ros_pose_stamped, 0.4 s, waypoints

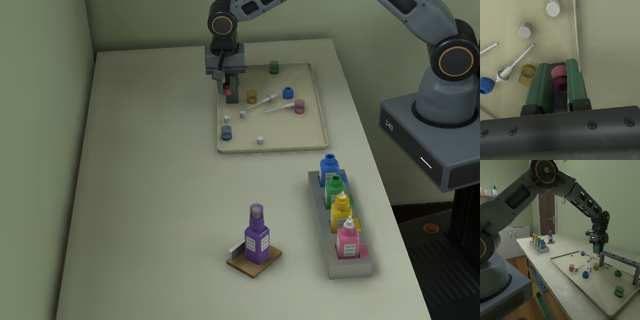R 533 -244 79, -2 -5 -100, 95 -32 0, 18. Base. Camera 1086 1373 1082, -27 -76 -58, -93 36 -3
pose: {position: {x: 0.5335, y: -0.2442, z: 0.0786}, orientation: {x: 0.813, y: 0.582, z: -0.023, w: 0.015}}
gripper: {position: 0.0179}
base: {forward: 0.0000, left: 0.0000, turn_left: 0.000}

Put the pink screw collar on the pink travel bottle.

pose: {position: {x: 0.5336, y: -0.2367, z: 0.1243}, orientation: {x: 0.802, y: 0.596, z: -0.023, w: 0.016}}
gripper: {position: 0.0002}
